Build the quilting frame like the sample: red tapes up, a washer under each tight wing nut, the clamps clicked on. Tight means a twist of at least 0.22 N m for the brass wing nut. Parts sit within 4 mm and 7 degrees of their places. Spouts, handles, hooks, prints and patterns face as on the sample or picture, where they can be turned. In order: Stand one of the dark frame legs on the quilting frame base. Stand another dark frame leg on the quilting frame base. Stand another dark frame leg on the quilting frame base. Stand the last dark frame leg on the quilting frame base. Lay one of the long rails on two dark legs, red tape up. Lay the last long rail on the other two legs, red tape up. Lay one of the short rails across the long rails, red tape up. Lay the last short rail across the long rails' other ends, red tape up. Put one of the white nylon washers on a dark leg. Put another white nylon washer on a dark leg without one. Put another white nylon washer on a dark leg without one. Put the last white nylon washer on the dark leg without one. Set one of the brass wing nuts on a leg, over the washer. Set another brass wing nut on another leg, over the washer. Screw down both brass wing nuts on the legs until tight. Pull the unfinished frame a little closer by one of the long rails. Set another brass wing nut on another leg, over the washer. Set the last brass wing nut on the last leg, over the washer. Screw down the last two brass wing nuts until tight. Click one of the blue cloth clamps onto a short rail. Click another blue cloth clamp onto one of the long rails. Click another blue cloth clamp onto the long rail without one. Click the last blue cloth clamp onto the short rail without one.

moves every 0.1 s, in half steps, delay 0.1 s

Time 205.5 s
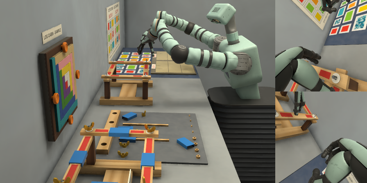C519 R517597767500600500404500472019t514518591i514561592m505537562e594576819 L514601720500600500578500438080t513510603i518411604m503412605e555583639

hold
Rt500497505i499504506m500500506
Rt500489511i500514512m499503522
Rt501478513i502523512m498524538
Rt499477508i504522506m498544536
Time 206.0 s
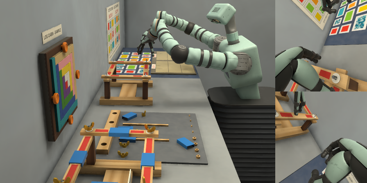C519 R517597767500600500404500472029t514512598i513570601m505536575e594576819 L514601720500600500578500438080t513510603i518411604m503410605e555583639

Rt499482502i504514501m499546522
Rt498490499m500534506
Rm500518500
hold
